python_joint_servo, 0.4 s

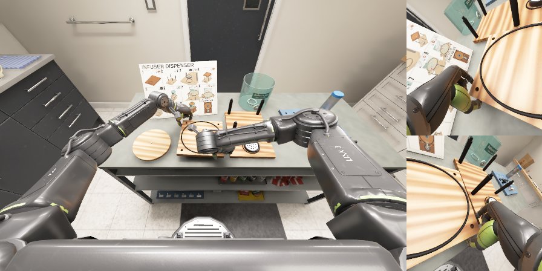R joints 78 17 -105 106 50 -105 140, 433 -79 49, -1 -1 -100, 67 -74 0, 31, tips 12 15 124, 14 76 125, 6 45 63, -10 42 57, -22 41 51. L joints 62 24 -64 64 71 -54 -17, 623 99 53, 1 1 -100, -67 74 1, 26, tips 12 -20 124, 14 -78 125, 6 -45 63, -10 -42 56, -22 -41 51. Torso joints 457. Base. Head 0 52. Camera 101 1 599, 62 0 -79, 0 -100 0
right.servo_j([1.359, 0.295, -1.839, 1.842, 0.872, -1.826, 2.446])
right.gripper.move(0.031)
right.move_thumb(0.012, 0.015, 0.124)
right.move_index(0.014, 0.076, 0.125)
right.move_middle(0.006, 0.045, 0.063)
right.move_ring(-0.010, 0.042, 0.057)
right.move_little(-0.022, 0.041, 0.051)
left.servo_j([1.078, 0.421, -1.122, 1.114, 1.233, -0.943, -0.303])
left.gripper.move(0.026)
left.move_thumb(0.012, -0.020, 0.124)
left.move_index(0.014, -0.078, 0.125)
left.move_middle(0.006, -0.045, 0.063)
left.move_ring(-0.010, -0.042, 0.056)
left.move_little(-0.022, -0.041, 0.051)
torso.move(0.457)
base.move(0.000, 0.000, 0.000)
head.move(0.001, 0.899)

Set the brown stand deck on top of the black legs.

right.servo_j([1.578, 0.307, -1.862, 1.980, 1.077, -1.829, 2.511])
right.gripper.move(0.015)
right.move_thumb(0.019, 0.033, 0.121)
right.move_index(0.017, 0.057, 0.121)
right.move_ring(-0.010, 0.043, 0.056)
right.move_little(-0.021, 0.041, 0.051)
left.servo_j([1.139, 0.493, -1.093, 1.321, 1.211, -1.076, -0.132])
left.gripper.move(0.011)
left.move_thumb(0.020, -0.038, 0.120)
left.move_index(0.017, -0.060, 0.121)
left.move_middle(0.006, -0.045, 0.062)
left.move_ring(-0.010, -0.042, 0.057)
left.move_little(-0.021, -0.041, 0.052)
torso.move(0.458)
head.move(0.000, 0.898)
